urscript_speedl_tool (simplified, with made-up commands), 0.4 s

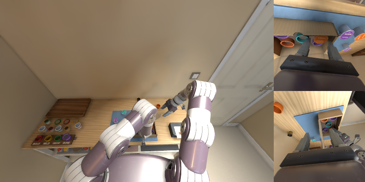R 228 683 461, -46 89 -1, 2 0 -100, 66. L 10 819 355, -21 88 42, -97 -22 -3, 58. Base. Camera 902, 0 69 72, 100 0 0

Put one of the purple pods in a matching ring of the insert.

right: speedl(in_tool([0.001, 0.001, -0.001, 0.00, 0.00, 0.00]), a=5)
right: rq_move(76)
left: speedl(in_tool([-0.083, 0.100, -0.070, 0.07, 0.00, -0.02]), a=5)
left: rq_move(97)
set_base([0.000, 0.000, 0.000])
